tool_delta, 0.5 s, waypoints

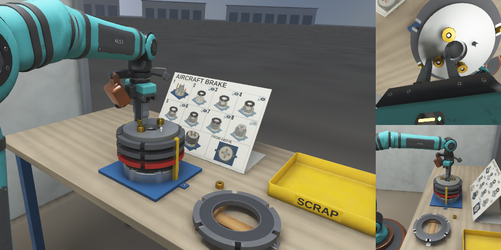R -135 308 859, 0 100 0, 63 0 -78, 33. Camera 482, 1 35 94, 100 -4 0

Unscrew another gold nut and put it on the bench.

R500500500499500629498
